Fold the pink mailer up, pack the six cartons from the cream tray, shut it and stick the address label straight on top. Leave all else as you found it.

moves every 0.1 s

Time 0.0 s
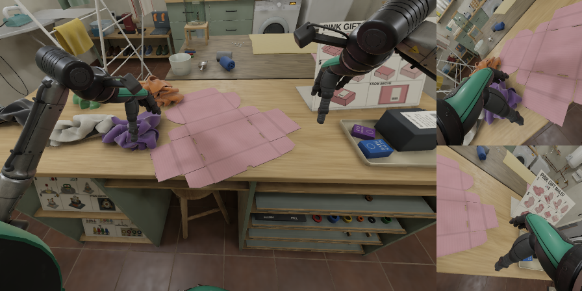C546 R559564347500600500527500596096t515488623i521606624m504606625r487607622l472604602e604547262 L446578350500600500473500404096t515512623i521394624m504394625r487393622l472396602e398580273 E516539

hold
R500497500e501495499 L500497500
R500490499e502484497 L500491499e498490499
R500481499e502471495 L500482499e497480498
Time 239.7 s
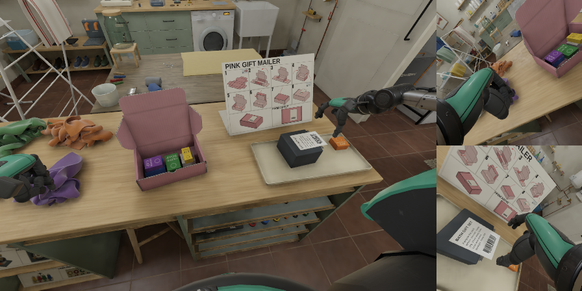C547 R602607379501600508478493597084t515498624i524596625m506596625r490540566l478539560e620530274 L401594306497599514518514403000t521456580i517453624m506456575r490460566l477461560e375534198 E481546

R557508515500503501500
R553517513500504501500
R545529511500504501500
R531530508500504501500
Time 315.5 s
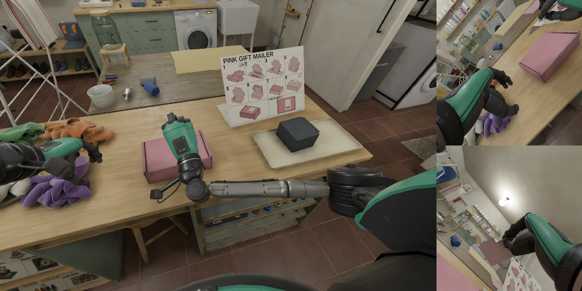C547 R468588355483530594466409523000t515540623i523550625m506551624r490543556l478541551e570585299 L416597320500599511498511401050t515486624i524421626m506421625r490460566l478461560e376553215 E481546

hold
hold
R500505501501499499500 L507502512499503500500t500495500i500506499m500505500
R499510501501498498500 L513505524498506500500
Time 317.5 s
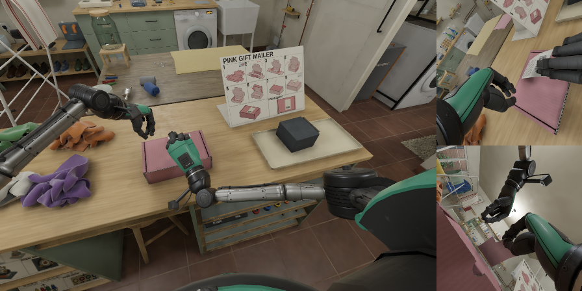C547 R465606358475524594452413510000t515540623i523550625m506551624r490543556l478541551e569586298 L439606364500600500464500407003t515466624i524447626m506448626r490460566l478461560e401565263 E481546

Lt500496500
R501501500501500500500 Lt500496500
R501503500501499500500 Lt500496501
R501505500501498501500e499497503 Lt500496500
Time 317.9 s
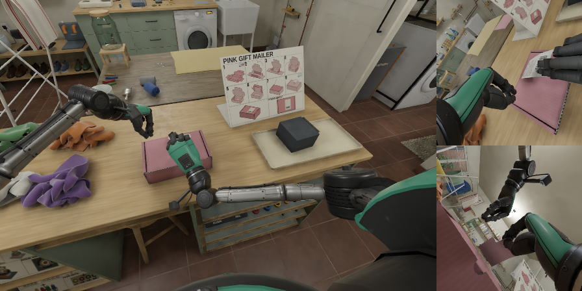C547 R466607358474524594452413509000t515540623i523550625m506551624r490543556l478541551e569586298 L439606364500600500464500407000t515462625i524450626m506450625r490460566l478461560e401565263 E481546

R501506500501497501500 Lt500495500
R501505500 Lt500494498i499502499m500503499
Lt501484494i497507497m500508496r500499498l501500498
Lt502482492i497509496m499508495r500500497
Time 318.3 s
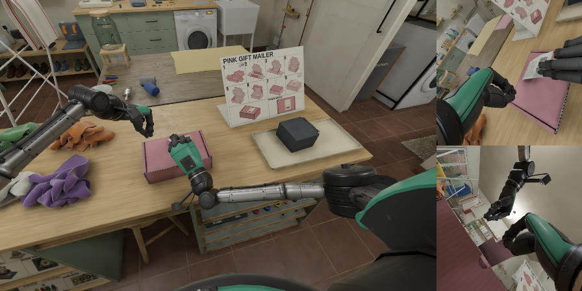C547 R466609358472522593453412507000t515540623i523550625m506551624r490543556l478541551e569585299 L439607364500600500464500407000t515458624i523450625m507451625r490460565l479461559e401565263 E481546

Lt501489496i498505498m499505497r500500497l501499497
Rt502505499i499495498m500499500 Lt500498499i500502499m500501499r500500497l501499497
Lt500499499i500501499m501500500r500500497
R499501499 Lm500501500r500500497l500500498
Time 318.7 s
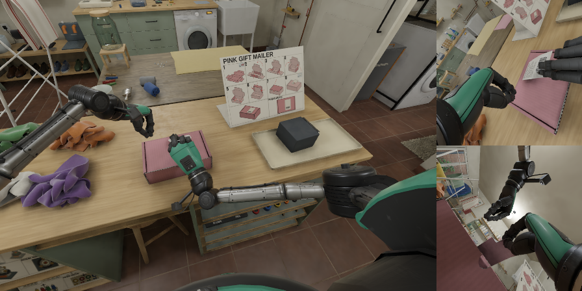C547 R466609358472523593453412507000t516540623i524549625m507551624r490543556l478541551e569585299 L439607364500600500464500407000t515459624i524450625m507450625r490460561l479460555e401565263 E481546

R499503499t502506498m499498499 Lm499501500r500499498l500500498
R499505498
R500505497499500499500 Ll500499500
R501506496498500499500 Ll500500501
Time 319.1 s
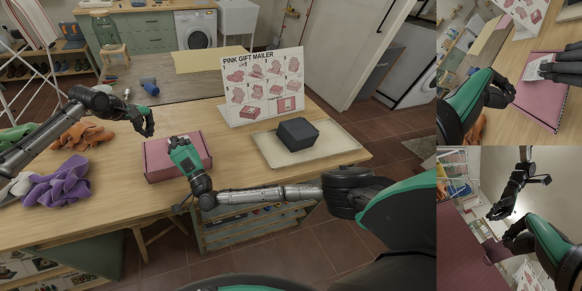C547 R465611357472523593452413507000t516541623i524549625m506551624r490543556l478541551e568586299 L439607364500600500464500407000t515459623i524450625m505450625r490459560l479460554e401565263 E481546

R502506496497500499500 Li499502500m501501499r500500501
R502507496496500500500
R502507497496500501500
R501507497496500501500
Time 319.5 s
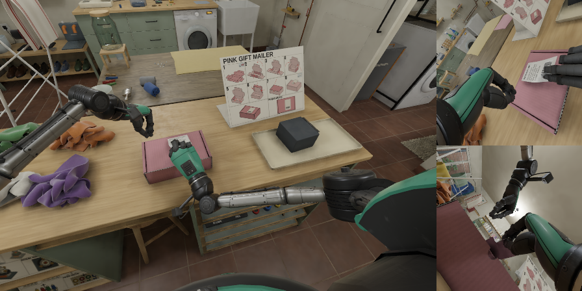C547 R466614356472528592453413512000t516541623i524549625m506551624r490543556l478541551e569586298 L439607364500600500464500407000t515459624i523450626m507450625r490459561l479460555e401565263 E481546

R501506497496500501500
hold
hold
R500500500
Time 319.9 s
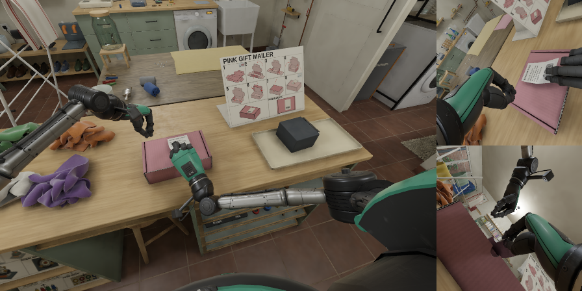C547 R466615355471531591453413515000t516541623i524549625m506551624r490543556l478541551e569587297 L439607364500600500464500407000t515459624i523450626m507450625r490459561l479460555e401565263 E481546

hold
hold
R500501499499501500500
R501502498498502499500
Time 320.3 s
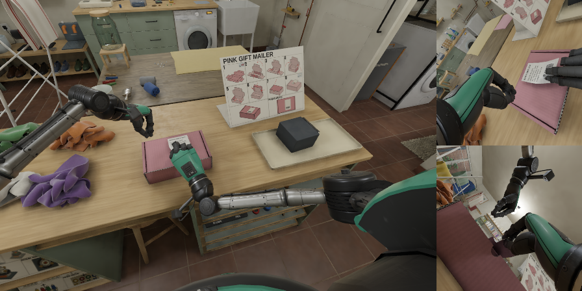C547 R466616355472531591453413516000t516541623i524549625m506551624r490543556l478541551e569587297 L439607364500600500464500407000t515459624i523450626m507450625r490459561l479460555e401565263 E481546

R501502497497502499500
R501502497498502499500
hold
R500500499499501500500
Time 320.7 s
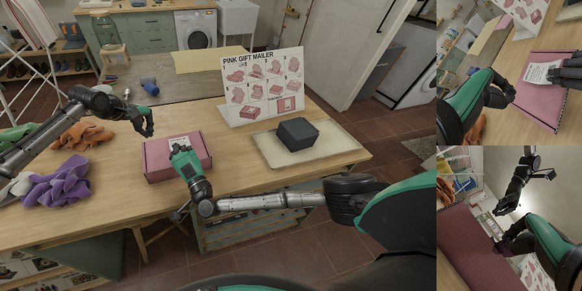C547 R467617354474534591452414519000t516541623i524549625m506551624r490543556l478541551e569588296 L439607364500600500464500407000t515459624i523450626m507450625r490459561l479460555e401565263 E481546

hold
hold
L514502505
L527505510
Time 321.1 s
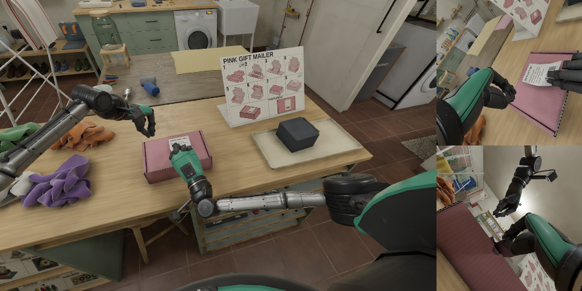C547 R467617354475534590453414519000t516541623i524549625m506551624r490543556l478541551e569588296 L443607365500600500464500407000t515459624i523450626m507450625r490459561l479460555e402565264 E481546

L536508514
L535510514
Rt501506498i498495498 L534513513
L531516511e523501514
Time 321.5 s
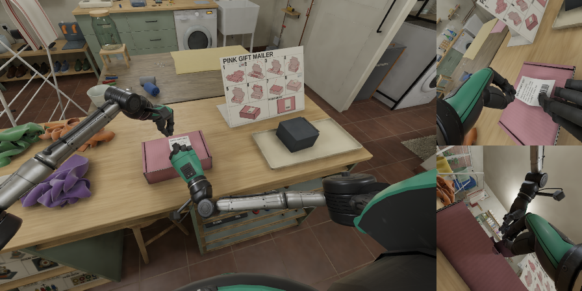C547 R467617354475534590453414520000t516541623i523549625m506551624r490543556l478541551e569588296 L456612370500600500464500407000t515459624i523450626m507450625r490459561l479460555e411566270 E481546

L525522509
L517525507
L509523503
L503515501
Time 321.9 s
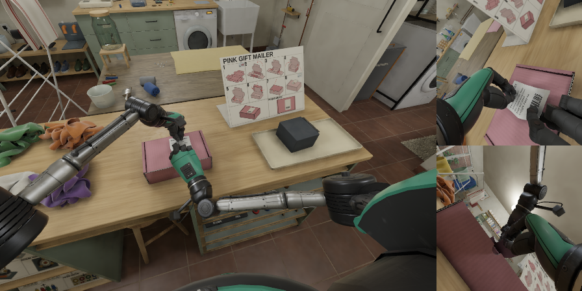C547 R467617354475534590453414520000t515541623i523549625m506551624r490543556l478541551e569588296 L462621373500600500464500407000t515459624i523450626m507450625r490459561l479460555e419568273 E481546

L501511500
L500509499
L499508499
Lt501490497i499504498m499504498
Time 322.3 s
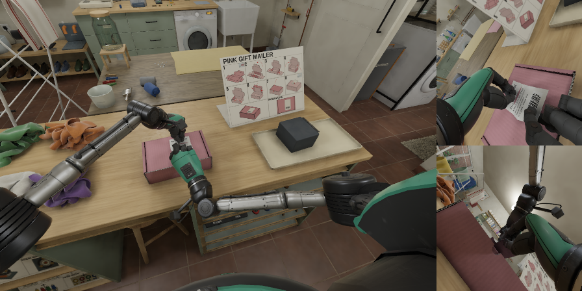C547 R467617354475534591453414519000t515541623i523549625m506551624r490543556l478541551e569588296 L462622373500600501464501407000t515459624i523451625m507451624r490459561l479460555e420569274 E481546

L499507499t503476490i497511495m498510494
Lt505463480i495517491m498516490r499499498l500499499
Lt506464479i495518490m500516489l500499498
Rt500503499i499497499m500499500 Lt506468481i495517491m501513492r500499497
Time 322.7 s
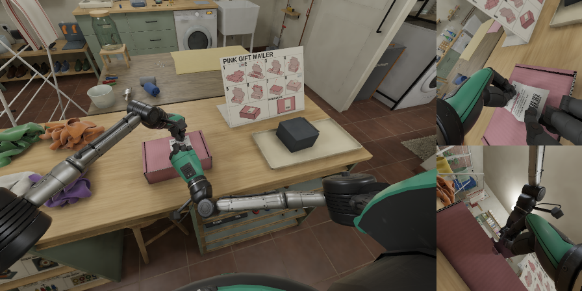C547 R467617354475534590453414519000t515541623i523549625m506551624r490543556l478541551e569588296 L462622373500600501464501407000t515452622i524452625m505454623r490458559l478459554e420569273 E481546

R500499500t501500500i500499500m500499500 Lm500514491r500499497l500499498
R500498500t500499500i500501500m500501500 Lt505470481l500499498
R500497500t500498500i500502500m500502500
Rt500498500i501506501m500503500
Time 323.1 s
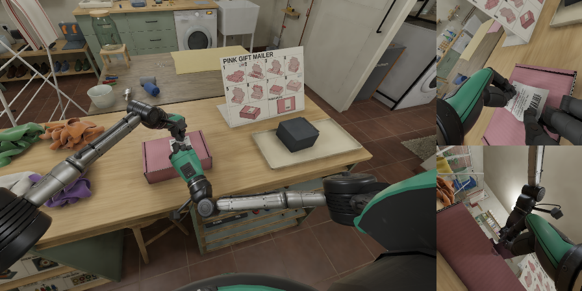C547 R467616354475534590453414519000t515537624i523549625m506552624r490543556l478541551e569588296 L462622373500600501464501407000t515452622i524452625m505454623r490458556l478458551e420569273 E481546

R500498500t500498500i500505500m500504500 Lr500499499
R501498498t500493500i502514500m500508501r500498503l501499503 Lt504476487i495513494m499510494r500499498l500499498
R503499493t500492500i501511501r500497504l500499503 Lt502486492i497508496m499505497r500499498
R504500489t500492500i501511500m500505501r500497504l501498506 Lt500495497i498503499m499501500r500499498
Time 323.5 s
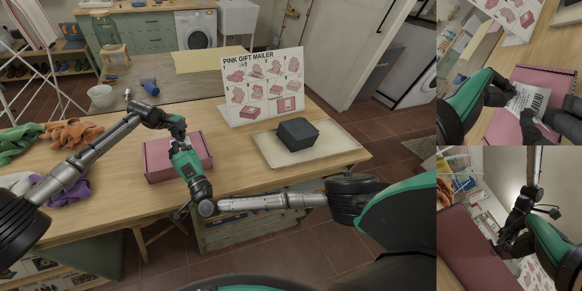C547 R467615353475534591453414519015t515530624i524560626m506560625r490541559l478540553e570587296 L463622373500600501464501407000t515452622i525454624m504454623r490457555l478457550e420569273 E481546

R504501487t500494500i500504499m501502500r500499505l500499504 Lt499501499i499498501m500498501r500499498l500499498
R504500488t500499500i500501499m501501500r500500504 Lt499504500i501497501m502496502r499500500l500501500
R504501489t500504500r500501503l500500502 Lt499503500i501497501m501497502r500501503l501502502
R510499488497501502500m500501500r500500502e512498498 Lt499503500m500497502r500502505l501502504
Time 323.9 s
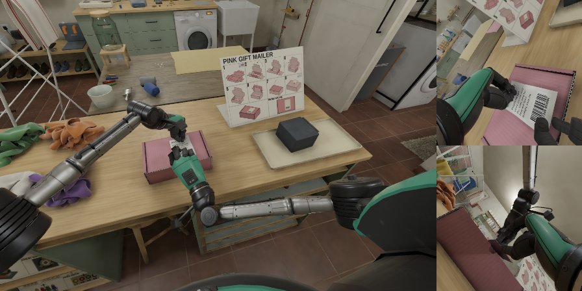C547 R469615347475534590453414520017t515529624i524562625m507561625r490540564l478539558e572588294 L463622373500600501464501407000t515456622i524453624m505453624r490457556l478458550e420569274 E481546

R522494483490502505500r500500502l501500502e523494495 Ll501502504
R534489483485502508500t500502500r500500502e536488493 Lr500501503l501501503
R542486488483502508500 Lt499502500i502496502m499496502
R546485497485502508500 Lr500500501
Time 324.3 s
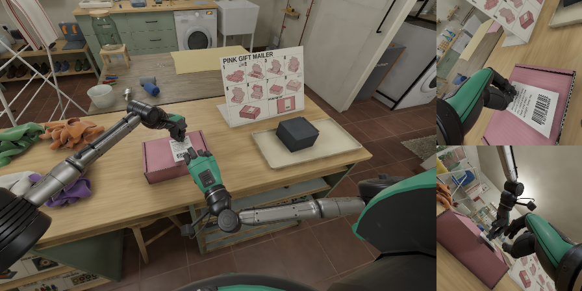C547 R483611341473549583462416538015t515532624i524562625m506562625r490540566l479539559e585583292 L462622373500600501464501407000t515457621i524453625m504452624r490459559l479460554e420569274 E481546

R547485503486503507500 Lr500500501l500500501
R547485507488503506500 Lt499502500
R546485510489502505500
R546485512490501505500
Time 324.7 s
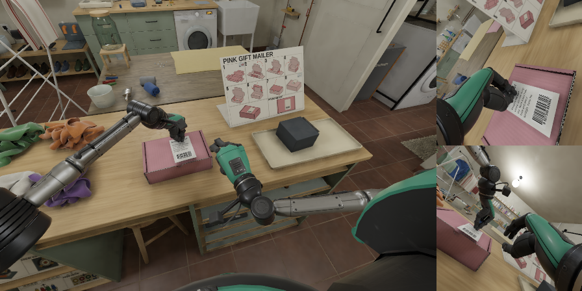C547 R502605343470560575470420552015t515532624i524562625m506562625r490540566l479539559e602570289 L462622373500600501464501407000t514458621i524453625m504452624r490458560l478460555e420569274 E481546

R546485514491502505500
R536488512493502503500 Li502495502
R519494507
hold
